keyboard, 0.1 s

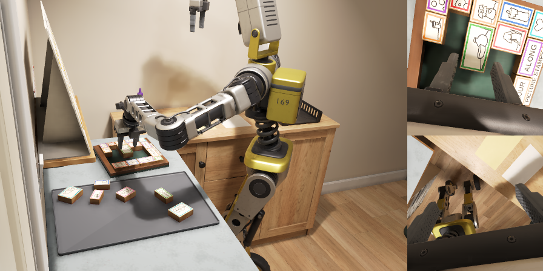R -6 305 1790, 0 100 0, 31 0 95, 110. L -243 693 1361, -18 93 31, 87 1 49, 48. Base. Camera 756, 3 42 91, 100 -7 0

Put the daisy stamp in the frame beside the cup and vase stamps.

L> d12 r2 s19 k1 q1 l1 x5
